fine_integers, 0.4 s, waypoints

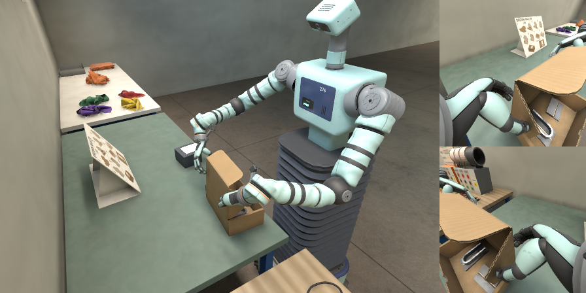R 501 -118 954, -39 56 -74, 91 34 -23, 55, tips 12 6 104, 18 73 106, 3 73 105. L 503 115 955, -39 -55 -74, -91 35 23, 55, tips 12 -6 105, 17 -73 105, 3 -73 105. Base. Camera 807 742 1576, -33 -80 -50, -91 40 -4
50070,-11803,95399,-14654,-19243,-2890,5493,1202,575,10417,1755,7334,10552,344,7322,10518,50262,11523,95462,14573,-19302,2842,5456,1160,-580,10459,1739,-7260,10504,301,-7332,10514,0,0,0

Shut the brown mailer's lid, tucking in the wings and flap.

48768,-10245,94958,-14765,-20162,-3817,5565,1299,470,10516,1758,7329,10555,343,7302,10516,49051,10025,95025,14678,-20232,3769,5465,1260,-537,10465,1738,-7274,10504,301,-7315,10512,-9,19,-5
